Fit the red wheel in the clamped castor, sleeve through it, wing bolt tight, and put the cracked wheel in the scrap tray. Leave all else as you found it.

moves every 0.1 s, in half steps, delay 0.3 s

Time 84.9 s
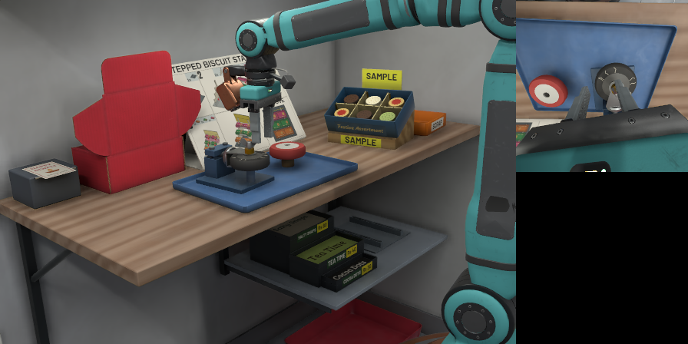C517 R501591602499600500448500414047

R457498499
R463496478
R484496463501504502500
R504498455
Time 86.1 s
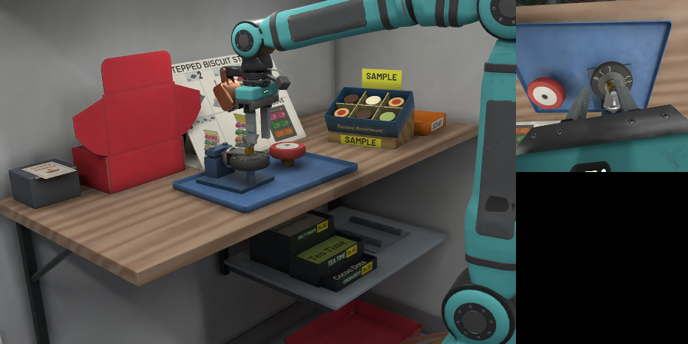C517 R500591600500600500444500417047

R459498526
R452498509500504500500
R461498486
R475496469501504502500
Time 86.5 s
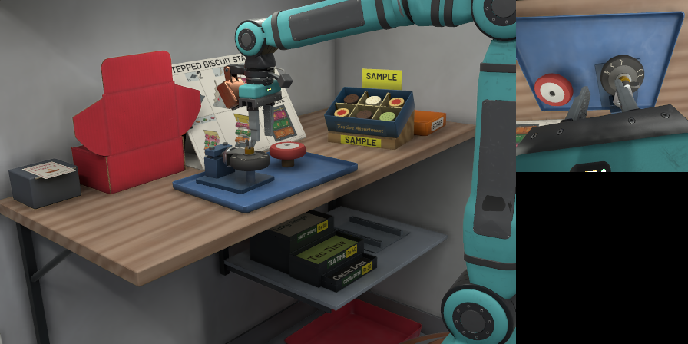C517 R500591606500600500443500418046

R499496457
R518498453
R536498461500502500500
R550496473500502500500
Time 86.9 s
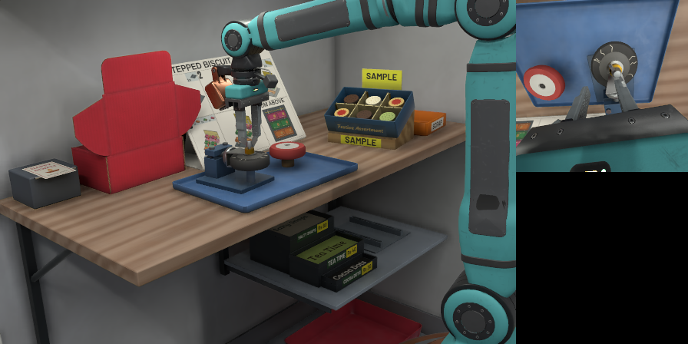C517 R492591606500600500441500419046

R549496496500504500500
R542496516
R523500533
R504498542499502498500
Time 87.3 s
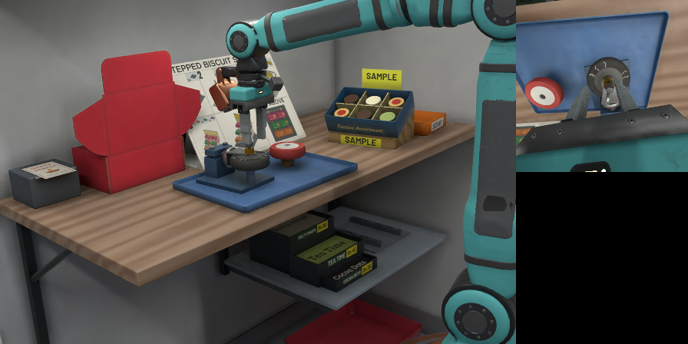C517 R498591599500600500440500420046

R482498542500504500500
R463498534500504500500
R455498514
R456498496500502500500
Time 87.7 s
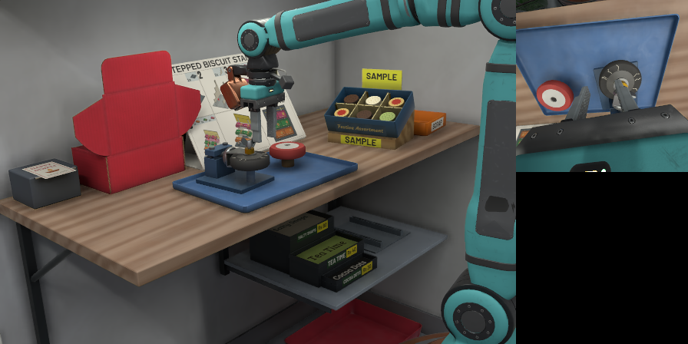C517 R502591603500600500439500421046

R472498474
R489496460500504500500
R511496453
R530496458
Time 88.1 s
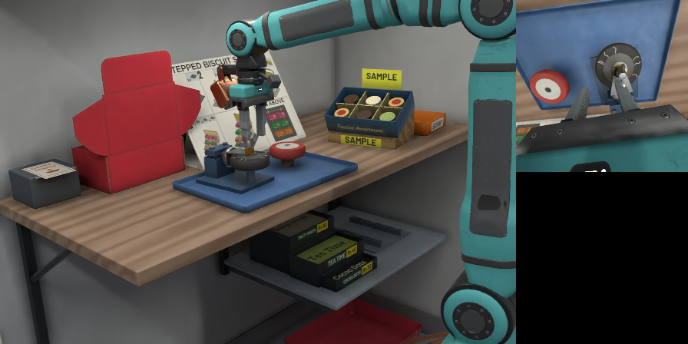C517 R494591607500600500437500422046

R542496473501502502500
R541498487
R505498493500502500500
R467502491
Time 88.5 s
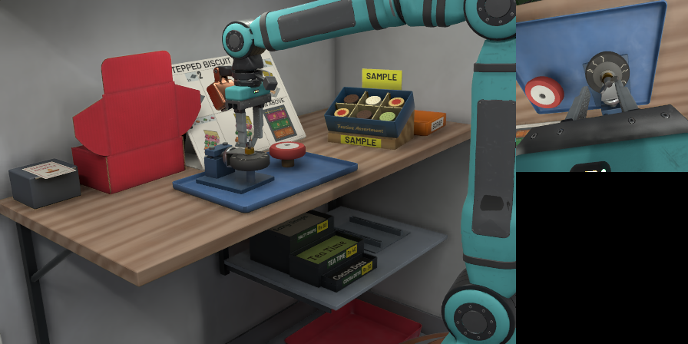C517 R495591599500600500436500423046

R457512492
R475522495
R495524497
R502520499
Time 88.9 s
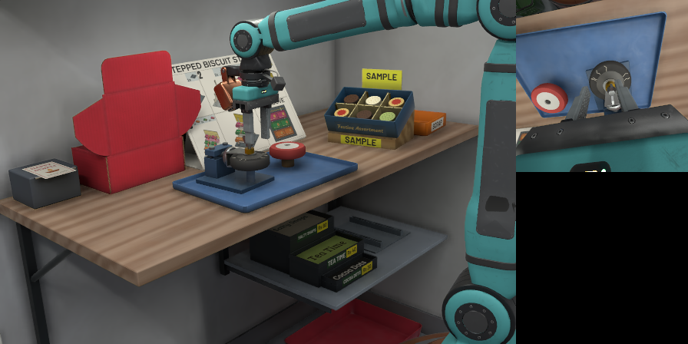C517 R496591598500600500435500424046

R502512499
hold
hold
hold
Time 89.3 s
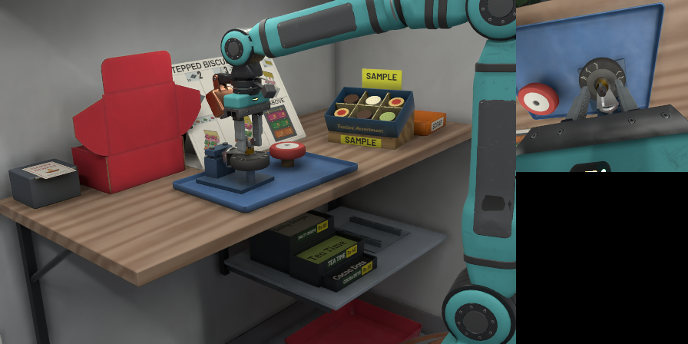C517 R493596597500600500435500424046

R503502500
R503504500501500502465
hold
R503500497
hold
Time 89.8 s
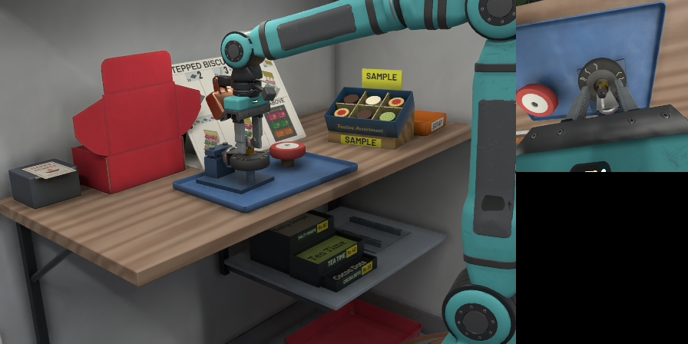C517 R493596597500600500435500424046

R502496499500500500490
R502490499500500500490
R502478499500500500490
R503460497
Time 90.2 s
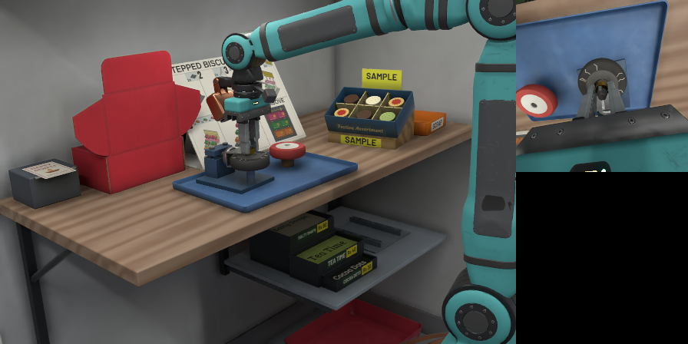C517 R493597597500600500435500424022

R503444497
R502434496
R501434489
R497450469
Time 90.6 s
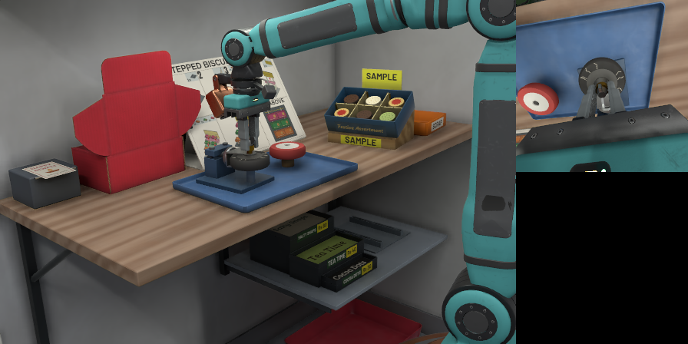C517 R493593597500600500435500424022

R490468445
R486486415
R480494393
R481506388
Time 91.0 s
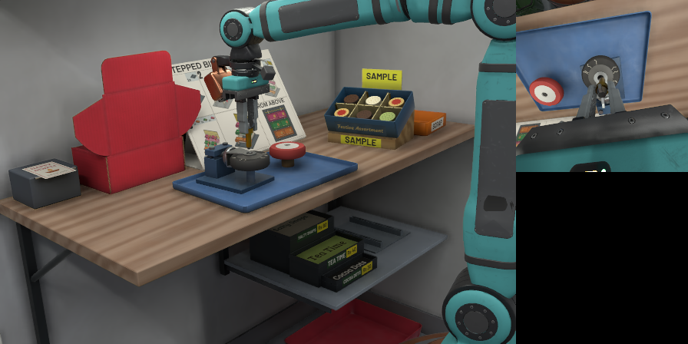C517 R492584595500600500435500424022

R483518399
R487538422
R492560447
R497582469
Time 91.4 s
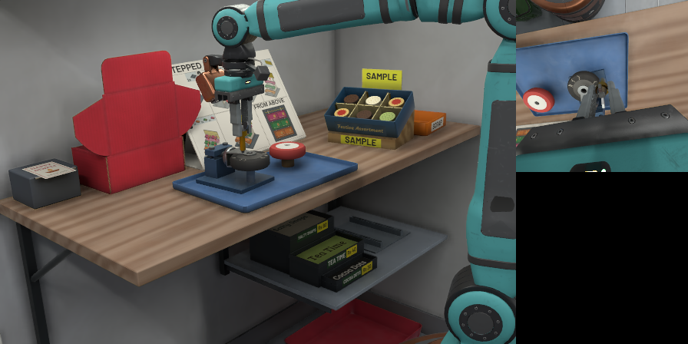C517 R489583576500600501435501424022

R501594486
R502584496
R502564499
R502540499
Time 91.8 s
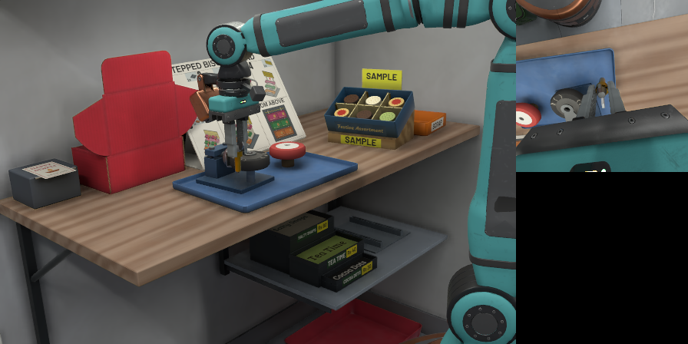C517 R487595567500600501435500424022

R503526497
R503518500
R503516500
hold
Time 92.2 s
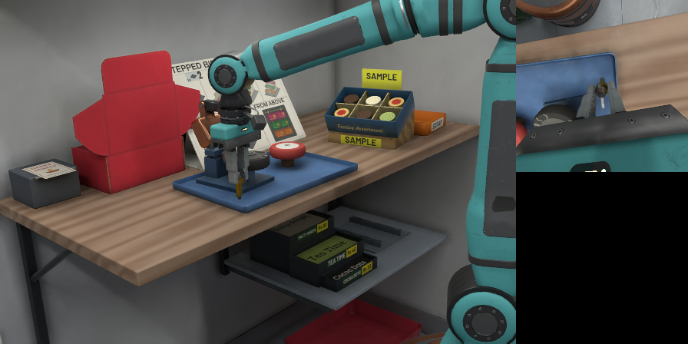C517 R487606567500600500435500424022

R502504499
hold
hold
R502500499498500501527
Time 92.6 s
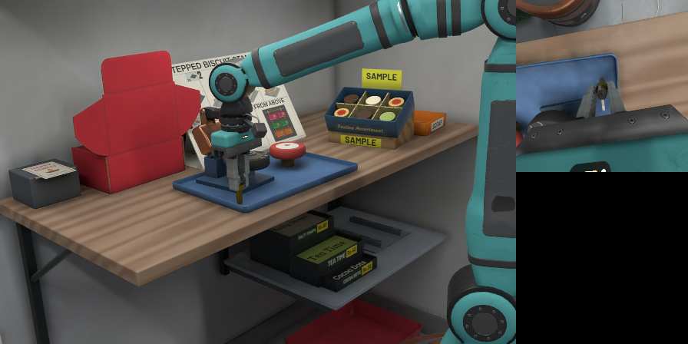C517 R487609567500600500435500424022

hold
hold
hold
R504486499
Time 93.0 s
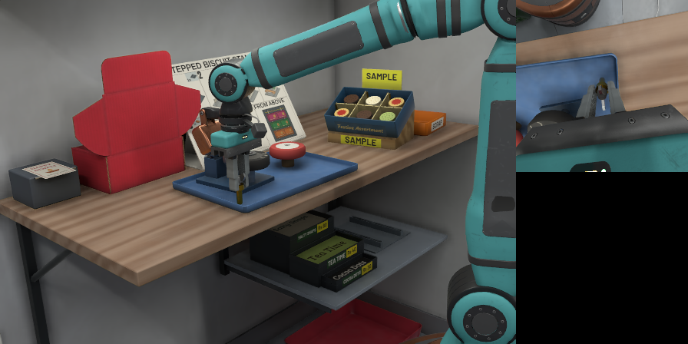C517 R487609567500600500435500424037

R504466499
R503444500
R503426500
R502426509
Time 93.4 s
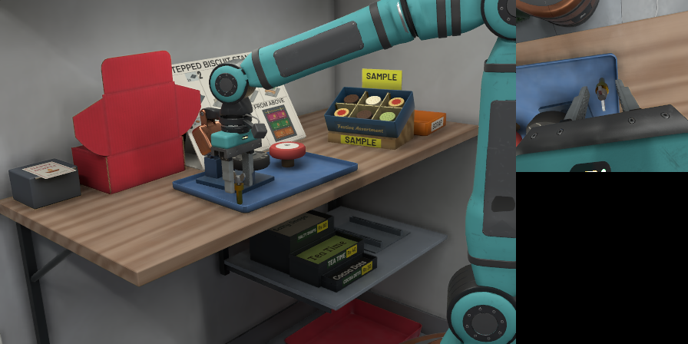C517 R487609567499600500435500424049

R507440520
R510462546
R518482574
R522492597500500500540
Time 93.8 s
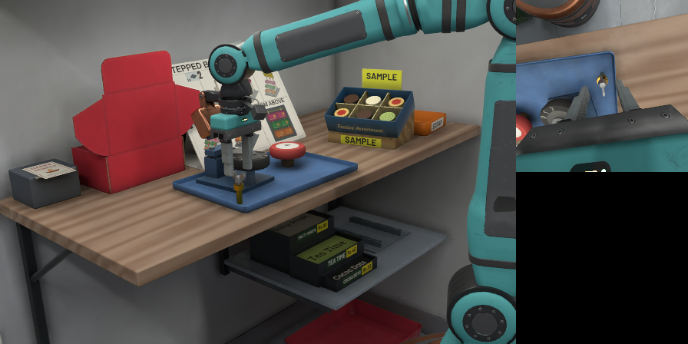C517 R487597568499600500435499424049

R525498607502500499540
R524498603502500499540
R521500587502500499538
R516506562
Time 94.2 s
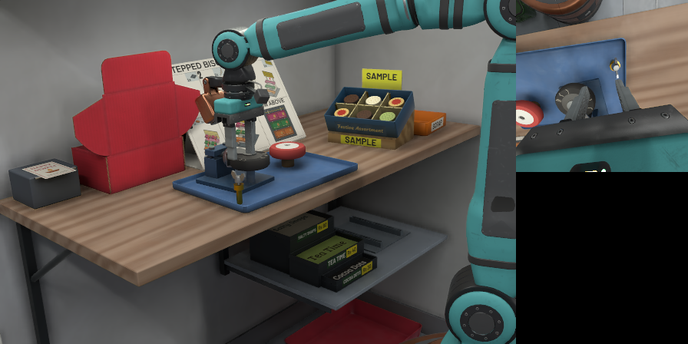C517 R489594579499600499435499424050

R510514536
R506516516
hold
hold
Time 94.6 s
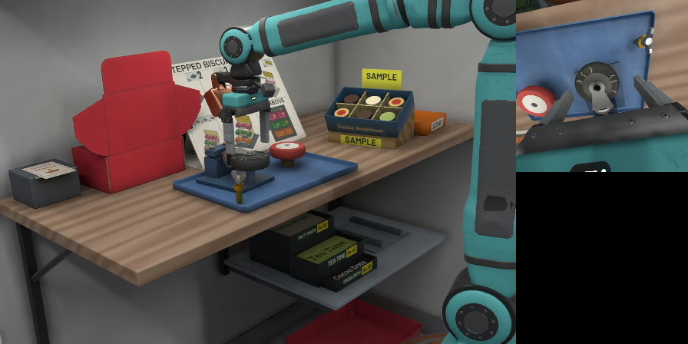C517 R492594595500600499435499424110

hold
hold
R500516500
R500534500
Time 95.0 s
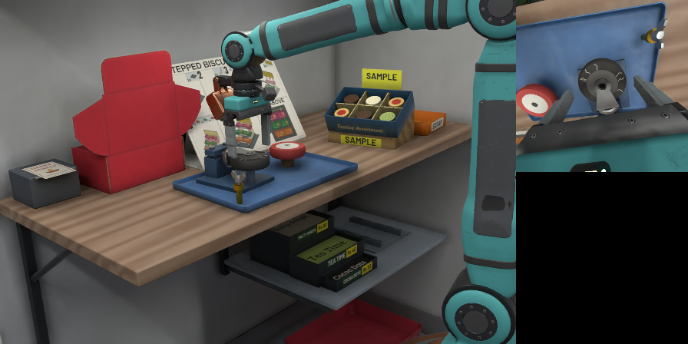C517 R493596597500600500435500424110

R500542500
R502536499
R503522497
hold
hold
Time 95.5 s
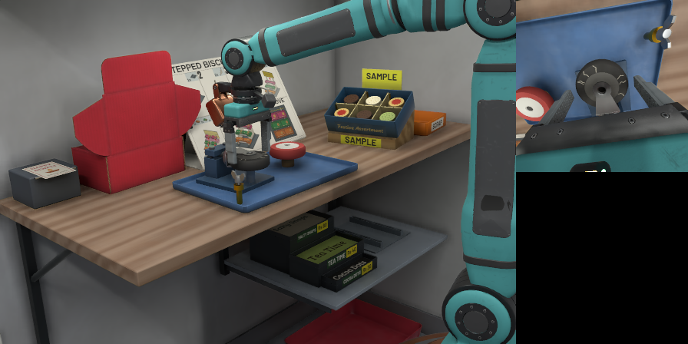C517 R493601597500600500435500424110

hold
R503498500500500500473
hold
hold
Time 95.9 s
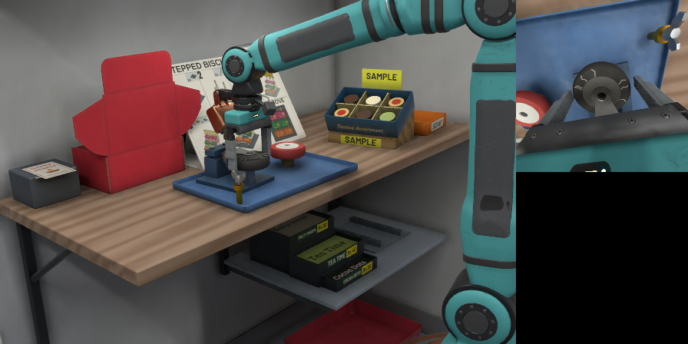C517 R493604597500600500435500424110

hold
R511498491500500500490
R527498477500500500490
R546496461
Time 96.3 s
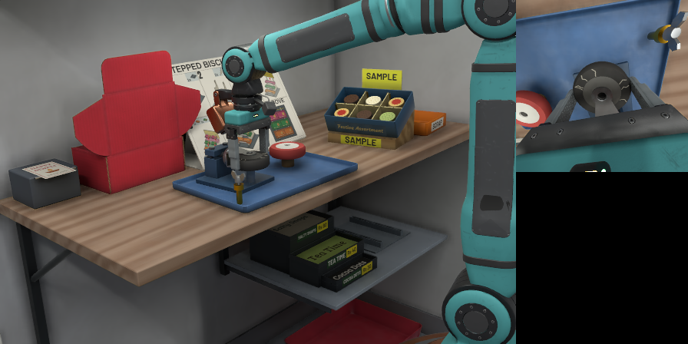C517 R493604597500600500435500424094

R561496448
R565496450
R565494456
R564486477500498500500
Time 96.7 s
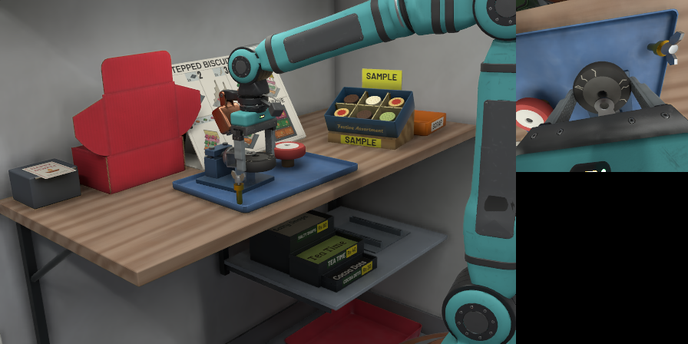C517 R499604592500600500435500424094

R566472504
R576458535500496500500
R587446558499494498500
R593440571502492499500
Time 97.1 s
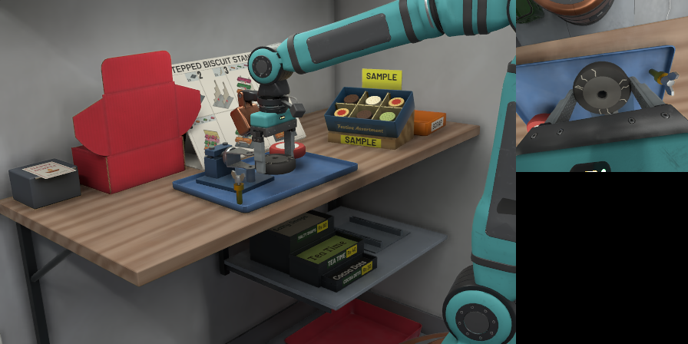C517 R509603587500600500436500423094

R593436579502492499500
R591436583503492498500
R590436587503490498500
R589436588503490498500
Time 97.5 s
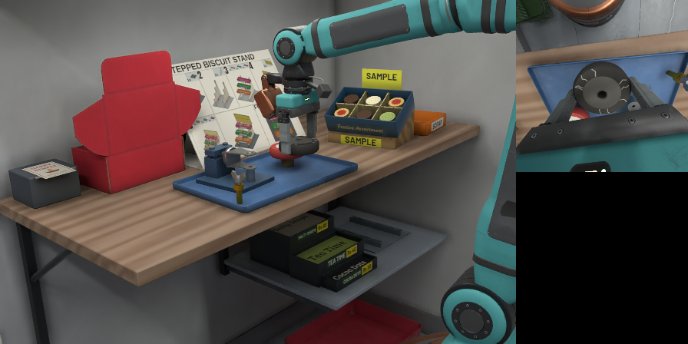C517 R524594597500600500439500421094

R589436589503490498500
R589436589502492496500
R587436589502492496500
R586436590502492499500
